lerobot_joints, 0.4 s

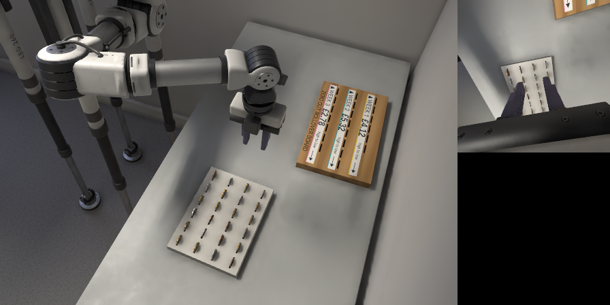R joints 79 108 -84 117 -72 88 -60, 644 -133 193, 0 -1 -100, 99 15 0, 33. Torso joints 608. Base. Camera 897 -682 978, -30 51 -81, 86 51 0
{"j1.pos": 78.8, "j2.pos": 107.9, "j3.pos": -83.9, "j4.pos": 116.7, "j5.pos": -72.0, "j6.pos": 87.5, "j7.pos": -60.2, "grip.pos": 30, "t1.pos": 608.2, "forward.pos": 0.0, "left.pos": 0.0, "turn_left.pos": 0.0}

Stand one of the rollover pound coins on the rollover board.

{"j1.pos": 79.2, "j2.pos": 108.1, "j3.pos": -88.0, "j4.pos": 117.0, "j5.pos": -73.3, "j6.pos": 83.9, "j7.pos": -15.2, "grip.pos": 14, "t1.pos": 607.9, "forward.pos": 0.0, "left.pos": -0.2, "turn_left.pos": 0.0}
